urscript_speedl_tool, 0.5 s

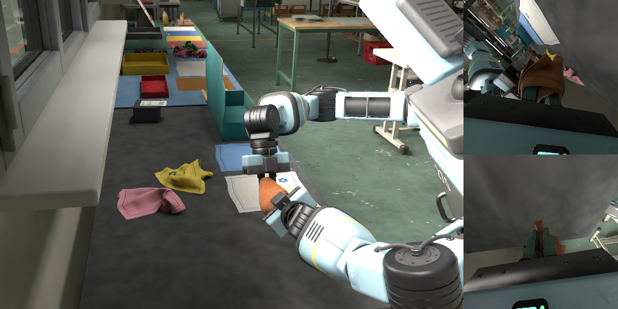R 103 577 1042, 10 91 -39, 96 1 26, 10. L 113 554 1005, -25 25 94, -73 59 -35, 15. Base. Camera 710, 1 40 92, 100 -2 0

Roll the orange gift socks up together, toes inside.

speedl(in_tool([0.000, 0.000, 0.000, 0.00, 0.00, 0.00]), a=5) # right
rq_move(243) # right
speedl(in_tool([0.000, 0.000, -0.001, 0.00, -0.01, 0.58]), a=5) # left
rq_move(229) # left
set_base([0.000, 0.000, 0.000])
